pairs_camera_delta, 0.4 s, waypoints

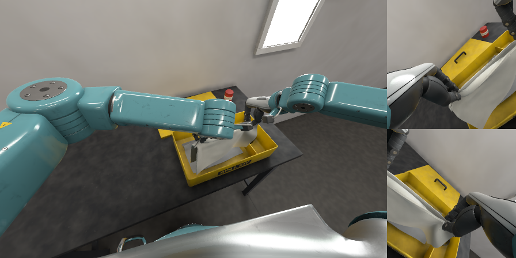R 209 -26 529, 0 64 77, -35 -72 60, 3, tips 16 32 124, 21 49 125, 6 50 125. L 22 28 484, 0 64 77, 35 72 -60, 0, tips 17 -34 125, 22 -49 125, 4 -46 125. Base. Head -11 50. Camera 636, 0 -64 -77

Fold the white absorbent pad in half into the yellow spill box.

R: position x=+12 y=+47 z=+8 rotation rx=+0.6 ry=+0.0 rz=+0.0 grip=-3 thumb thumb_x=+4 thumb_y=+36 thumb_z=-17 index index_x=-4 index_y=-25 index_z=-13 middle middle_x=+0 middle_y=-11 middle_z=-6 | L: position x=+11 y=+47 z=+8 rotation rx=+0.1 ry=+0.0 rz=+0.1 thumb thumb_x=+2 thumb_y=-37 thumb_z=-17 index index_x=-4 index_y=+24 index_z=-13 middle middle_x=+1 middle_y=+11 middle_z=-6 | base forward=+0 left=+0 turn_left=+0.0
